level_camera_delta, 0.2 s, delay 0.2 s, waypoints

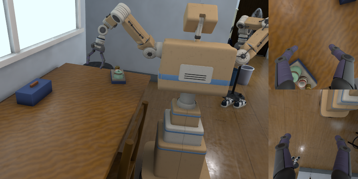R 819 506 1676, -1 100 -10, -100 0 10, 126, tips 0 -74 146, 0 74 147. L -234 539 1495, -21 95 -24, -91 -10 41, 92, tips 0 54 146, 0 -54 147. Base. Camera 698, 3 43 90, 100 -7 0

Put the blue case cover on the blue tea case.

R500500500501500500500i500500500 L440497459500534512501t500500500i500500500 B500500500
